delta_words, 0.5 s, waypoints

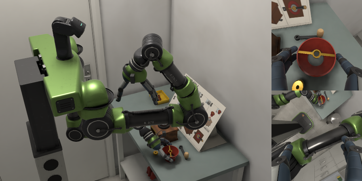R -21 719 1066, 5 100 3, 98 -4 -18, 126, tips 0 -75 146, 12 74 147, -12 74 147. L 139 1276 1359, 71 71 4, 5 1 -100, 101, tips 0 59 145, 12 -59 147, -12 -59 147. Base. Camera 2103, -2 54 84, 100 4 0

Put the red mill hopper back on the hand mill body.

R right 0 tipaway 0 L down 1 close 16t500490500i500508500m500508500 B500500500
